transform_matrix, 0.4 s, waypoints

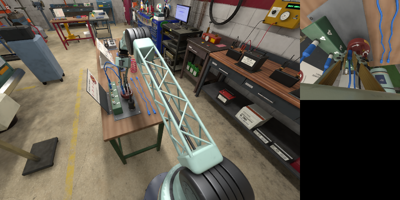R 921 125 934, -49 29 -82, -51 -86 1, 23. Camera 55 181 1585, 65 -25 -72, -36 -93 0
matrix: 0.704 -0.513 -0.492 0.921 -0.425 -0.858 0.287 0.125 -0.569 0.007 -0.822 0.934; gripper: 0.023

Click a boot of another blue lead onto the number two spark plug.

matrix: 0.701 -0.513 -0.496 0.924 -0.424 -0.858 0.288 0.122 -0.573 0.008 -0.819 0.940; gripper: 0.033
